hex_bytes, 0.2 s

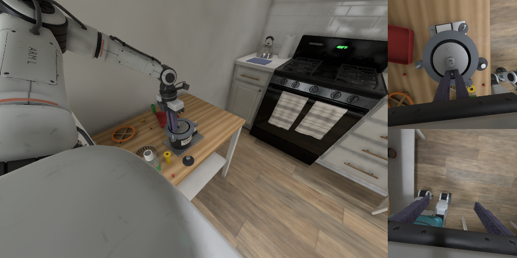R 315 206 -55, 0 100 0, 71 0 -71, 128. L -102 427 482, 0 100 0, 72 0 -70, 13. Base. Head 45 42. Camera 561, 0 67 74, 100 0 0

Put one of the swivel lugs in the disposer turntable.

800800800800800800000800800800800800800C78800800800800800
